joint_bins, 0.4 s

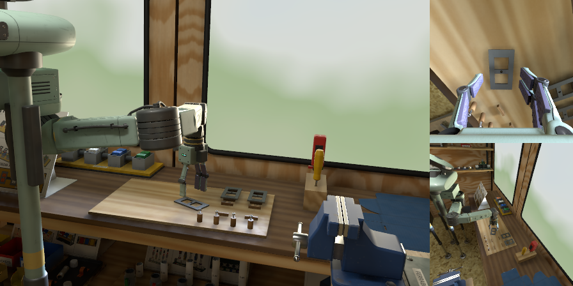R joints 86 100 -91 113 -81 85 -56, 620 -221 63, 0 0 -100, 99 -14 0, 72. Torso joints 615. Base. Camera -422 -911 529, 84 49 -24, 52 -86 4

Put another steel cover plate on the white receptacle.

127 117 117 129 114 122 130 153 128 128 128 128
